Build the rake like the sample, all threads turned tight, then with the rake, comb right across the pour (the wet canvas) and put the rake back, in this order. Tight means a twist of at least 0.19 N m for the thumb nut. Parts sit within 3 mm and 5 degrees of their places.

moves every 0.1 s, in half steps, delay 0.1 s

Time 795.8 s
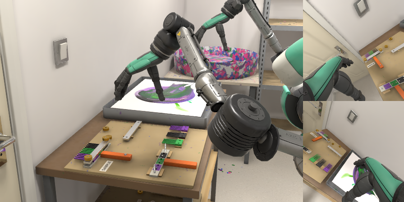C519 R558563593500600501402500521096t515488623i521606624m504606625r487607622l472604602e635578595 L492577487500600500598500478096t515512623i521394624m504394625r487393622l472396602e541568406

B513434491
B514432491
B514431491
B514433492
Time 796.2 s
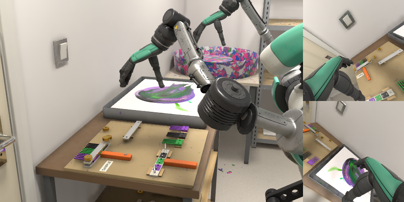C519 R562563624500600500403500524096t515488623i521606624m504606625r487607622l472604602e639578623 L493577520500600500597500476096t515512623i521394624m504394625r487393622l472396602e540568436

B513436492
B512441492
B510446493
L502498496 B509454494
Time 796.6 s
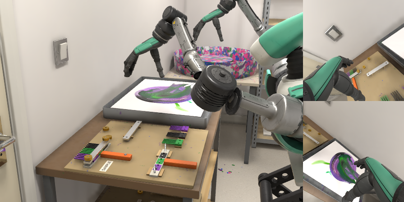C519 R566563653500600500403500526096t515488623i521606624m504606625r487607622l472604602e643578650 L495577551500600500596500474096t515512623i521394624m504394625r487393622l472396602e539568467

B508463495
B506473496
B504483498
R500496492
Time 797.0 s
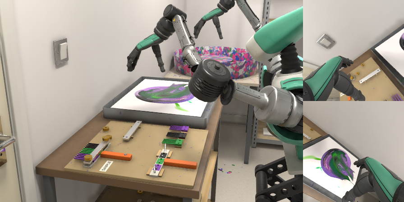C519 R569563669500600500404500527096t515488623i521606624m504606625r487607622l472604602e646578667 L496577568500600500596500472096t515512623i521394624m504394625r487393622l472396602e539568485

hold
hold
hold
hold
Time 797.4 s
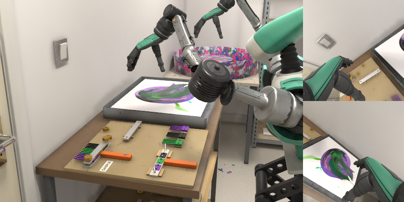C519 R569563668500600500404500527096t515488623i521606624m504606625r487607622l472604602e646578669 L496577567500600500596500472096t515512623i521394624m504394625r487393622l472396602e539568486

hold
hold
hold
hold
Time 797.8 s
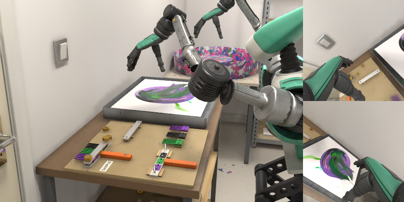C519 R569563669500600500404500527096t515488623i521606624m504606625r487607622l472604602e646578669 L496577568500600500596500472096t515512623i521394624m504394625r487393622l472396602e539568487

hold
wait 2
Li501500500r500511501l500502501
Li502500500m501500500r500542494l502524507
Li502500500m502500500r502563467l506554496
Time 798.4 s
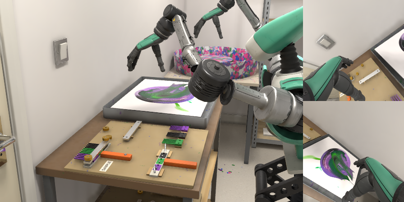C519 R569563669500600500404500527096t515488623i521606624m504606625r487607622l472604602e646578669 L496577568500600500596500472096t515512623i522395624m504394625r487400622l472398603e539568487

Lr503551448l507561468
Ll505539455
Ll501511465
Ll500499484
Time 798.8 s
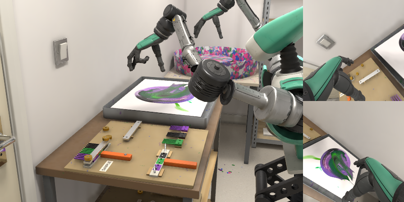C519 R569563669500600500404500527096t515488623i521606624m504606625r487607622l472604602e646578669 L496577568500600500596500472096t515512623i523394624m506394625r490461572l479463570e539568487

Li501502501r500499495l500499494
L510520490500518500500t500494501i501509501m500506500
L523552475500546500500t500489501i500514501m500512500
L531574460500564500500t500489501i500512500m500512500
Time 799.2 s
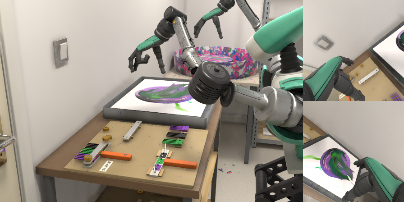C519 R569563669500600500404500527096t515488623i521606624m504606625r487607622l472604602e646578669 L498580567500600500593500464095t515509624i524401626m506397625r490460567l478461560e539569485

L535578455501570499500t500488500i500510500m500512500
L536580457500572497500t500487500i500511500m500512500
L536580460499572499500t500488500i500512500m500512500e519560427
L535580461499572499500t500488500i500509500m500512500e523554434
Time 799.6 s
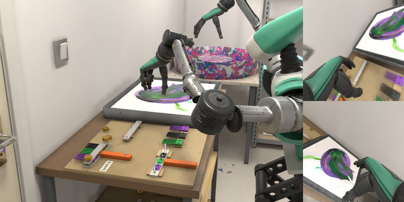C519 R569563669500600500404500527096t515488623i521606624m504606625r487607622l472604602e646578669 L504597558500600500564500423063t515493624i524416626m506414625r490460566l478461560e539584467

L536578460501572499500t500490500i500503500m500504500r500500499l500500499
L535578458501572499500t499500500i500502500m500501500
L535578458500572497500t500499500m500502500
L532572464499572499500t501491499i499507499m500507499r500500499l501500499
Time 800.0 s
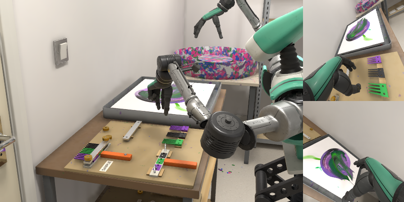C519 R569563669500600500404500527096t515488623i521606624m504606625r487607622l472604602e646579669 L512613549499600500518500402048t515485624i524422626m506420625r490460566l478461559e544595455

L526562469499570499500t500498500i500501500m500502500r500500501l501500500
L520552475500554497500t500492499i500503499m500504499r500500499
L517550481501528499500t500504500i501497500m500498500r500500501
L512536486500510500500i500498500
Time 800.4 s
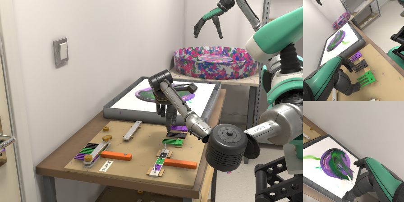C519 R569563669500600500404500527096t515488623i521606624m504606625r487607622l472604602e646579669 L517626543500600500475500403038t515479624i523426625m506425625r490460565l479461559e546603452

L506516492
hold
hold
L499504501
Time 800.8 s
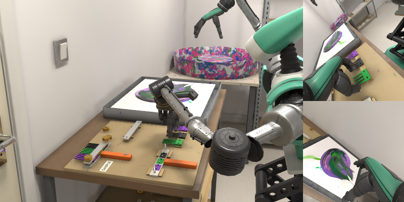C519 R569563669500600500404500527096t515488623i521606624m504606625r487607622l472604602e646579669 L518629542500600500473500404044t515483624i523424625m506423625r490460566l479461559e548604450

L499522501e503500497
L499540501
L500542500
L500534500
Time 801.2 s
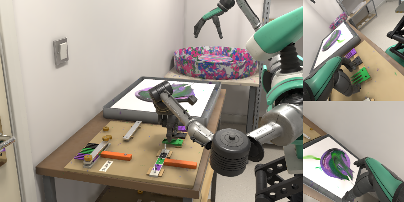C519 R569563669500600500404500527096t515488623i521606624m504606625r487607622l472604602e646578669 L517635542500600500473500404045t515483624i523424625m506423625r490460566l479461559e548605449

L500518500
hold
hold
hold
hold
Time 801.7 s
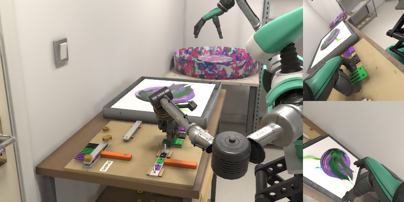C519 R569563669500600500404500527096t515488623i521606624m504606625r487607622l472604602e646578669 L517639542500600500473500404045t515483624i523424625m506423625r490460566l479461559e549607449

Lt500497500i500502500m500502500
Lt500495500i500504500m500504500
Li500504500
Lt500496500i500504500m500504500
Lt500497500i500504500m500504500
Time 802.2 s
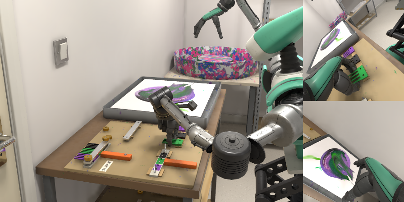C519 R569563669500600500404500527096t515488623i521606624m504606625r487607622l472604602e646578669 L517638542500600500473500404036t515479624i523428625m506427625r490460566l479461559e549607449

Lt500497500i500504500m500504500
Lt500502500i500499500m500504500
Lt500497500i500501500m501500500r500500499
Lt500492498i500503499m500501499r500500498l500499498
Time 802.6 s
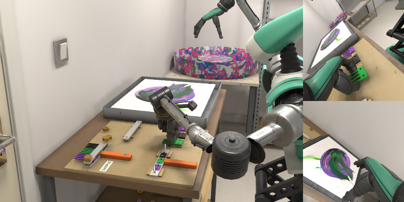C519 R569563669500600500404500527096t515488623i521606624m504606625r487607622l472604602e646578669 L517638542500600500473500404035t515479624i524429625m506430625r490460566l479461559e549607449

Lt501487498i500505499m500503499r500500497l500500497
L500496500r500500497
L500480500i499506499m500506498r500500497l501500497
L500460500r500500497
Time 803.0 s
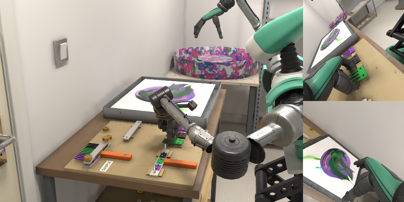C519 R569563669500600500404500527096t515488623i521606624m504606625r487607622l472604602e646578669 L517638542500600500473500404032t515476624i524429625m506429625r490460563l479461557e549607449

L497452494r500500497l501499498
L492456483m500505499r500500497l500500498
L478470460
L466484438r499499497l500500498
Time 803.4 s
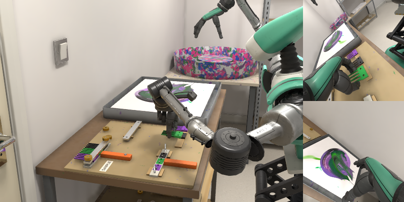C519 R569563669500600500404500527096t515488623i521606624m504606625r487607622l472604602e646578669 L516629540500600500473500404032t516477624i524430625m506430625r491460559l479460554e548604449

L458494421
L454498414e520488472
L454500411499500499500r500499499l500499499e520488475
L455502413e516492482
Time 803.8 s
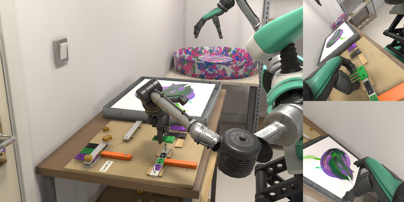C519 R569563669500600500404500527096t515488623i521606624m504606625r487607622l472604602e646579669 L507628523500600500473500404032t516477624i524430625m506430625r490459557l479460552e552602444

L462508428
L471520444r500499499l500499499
L484534469
L493542487
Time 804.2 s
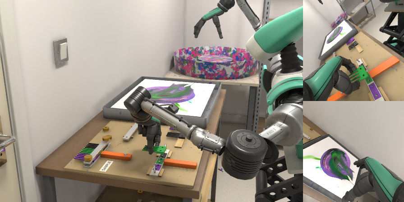C519 R569563669500600500404500527096t515488623i521606624m504606625r487607622l472604602e646578669 L500631509500600500473500404032t516477624i524430625m506430625r490458556l478459551e555602441

L499530499
hold
hold
hold
hold
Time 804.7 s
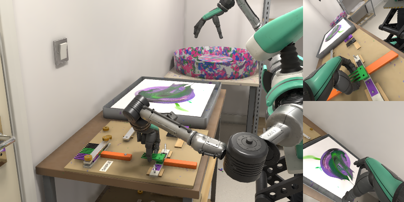C519 R569563669500600500404500527096t515488623i521606624m504606625r487607622l472604602e646578669 L499636509500600500473500404032t516477624i524430625m506430625r490458556l478458551e556603440

L500504497500498500500
L499510496501496499500
L500512497
L500510500
L500506500
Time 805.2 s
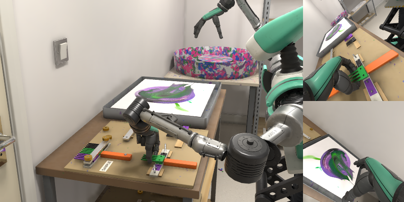C519 R569563669500600500404500527096t515488623i521606624m504606625r487607622l472604602e646578669 L499637508501600500474501403032t516477624i524430625m506430625r490458556l478458551e557604440

hold
hold
Lt501492499i500504500m500504499r500499500
Lt500497500i500501500m500501500
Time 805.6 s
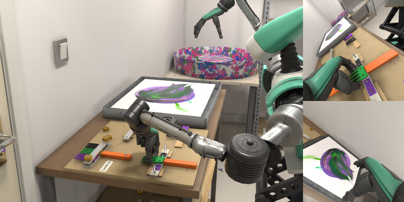C519 R569563669500600500404500527096t515488623i521606624m504606625r487607622l472604602e646578669 L499638508501600500474501403032t516477624i524430625m506430625r490458556l478458551e557604440

Lt500501500i500499500m500499500r500501500
L501494499t500501500m500499500r500501500
L500472500t500502500i500498500m500498500
L503448503t500502500i500497500m500498500
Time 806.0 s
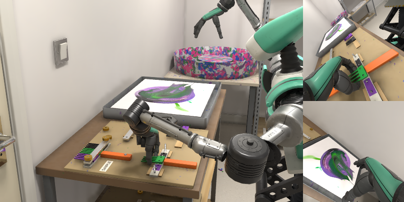C519 R569563669500600500404500527096t515488623i521606624m504606625r487607622l472604602e646578669 L499638508501600500474500403035t515478625i524428626m507428625r490458556l478458551e557604440

L507444516500494500500t500506500i500494500m500494500r500500501l500501501
L515456530500484500500t500511500i500490500m500490500r500502503l500501503
L525476546500462500500t500515500i500486500m500485500r500501506
L530490557500442500500t500517500i500483500m500483500r500501504l501501506e526486472
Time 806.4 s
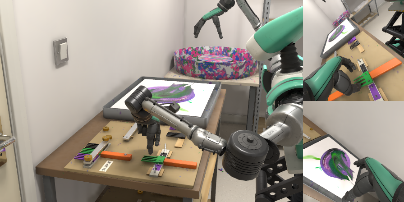C519 R569563669500600500404500527096t515488623i521606624m504606625r487607622l472604602e646578669 L500628511501600500479500402047t515484625i524422626m507422626r490459557l478459552e556602440

L537498570500430500500t500514500i500486500m500486500l500500504
L541500577499426501500r500499504l500500502
L544498583500426503500r500500504l500500502
L544498583501428501500r499499503
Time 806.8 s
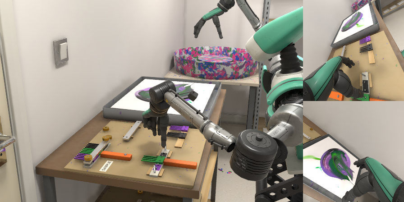C519 R569563669500600500404500527096t515488623i521606624m504606625r487607622l472604602e646579669 L508627525501600499526499403083t515502625i524404626m507404626r490460562l478460557e559600436

L545500584501428501500r500500502
L541500583500426500500l501500501
L537498576501426501500e436494578
L531498567501430501500l500501501
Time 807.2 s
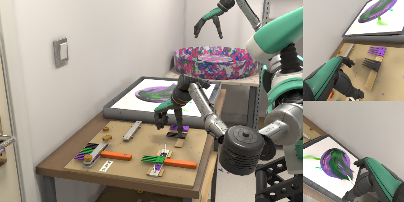C519 R569563669500600500404500527096t515488623i521606624m504606625r487607622l472604602e646578669 L517627542501600499571499429085t515503625i524403626m507404626r490459566l478460559e552600444

L527504554501448501500l500501501
L522510540500470500500
L511508520500488500500
L504502507
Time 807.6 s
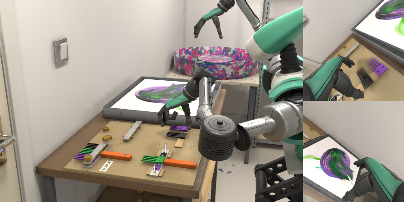C519 R569563669500600500404500527096t515488623i521606624m504606625r487607622l472604602e646579669 L523628554500600500592500460085t515503625i524403626m507403626r490459566l479461560e541599460

L500500500500500500500
hold
L500504500
L501524501
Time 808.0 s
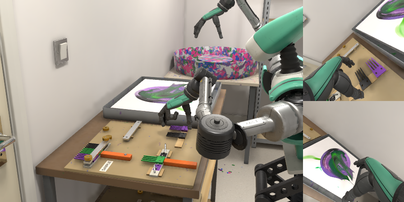C519 R569563669500600500404500527096t515488623i521606624m504606625r487607622l472604602e646579669 L523628555500600500592500462085t515503625i524403626m507403626r490459566l479461560e541599461

L501546501
L501548501
L500538500
L500522500
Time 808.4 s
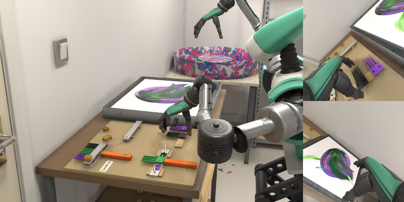C519 R569563669500600500404500527096t515488623i521606624m504606625r487607622l472604602e646579669 L523636555500600500592500462085t515503625i524403626m507403626r490459566l479461560e541603461

hold
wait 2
Lt500496500i500504500m500504500
hold
Lm500505500
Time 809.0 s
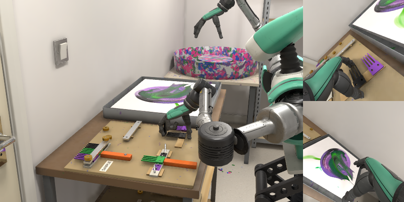C519 R569563669500600500404500527096t515488623i521606624m504606625r487607622l472604602e646579669 L523639555500600500592500462083t515502625i524404626m507404626r490459566l479461560e542604461

Lt500497500i500503500m500505500
Lt500497500i500503500m500505500
Lt500497500i500503500m500505500
Lt500497500i500503500m500505500
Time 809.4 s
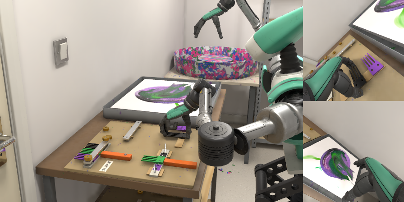C519 R569563669500600500404500527096t515488623i521606624m504606625r487607622l472604602e646579669 L523639555500600500592500462073t515498625i524409626m507411626r490459566l479461560e542604461

Lt499502500i500504500m500500499
Lt499501500i500499500m500500499
Lt500494500i499500500m500502500r500500499l500500499
Lt500488500i500503500m500505500r500500497l501500498
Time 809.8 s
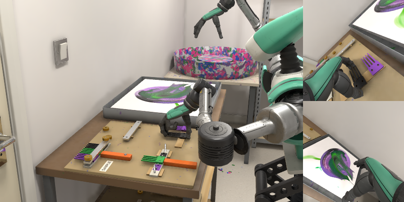C519 R569563669500600500404500527096t515488623i521606624m504606625r487607622l472604602e646579669 L523639555500600500592500462073t515499625i524411626m506412625r490459566l479461560e542604461

Lt501486500i500506500m500507499l501500497
L501486499t500488500m500508499r499500497
L500466500t500488500i499508500m500509499r499500497l501500497e497480503
L499450496t500487500r500500497
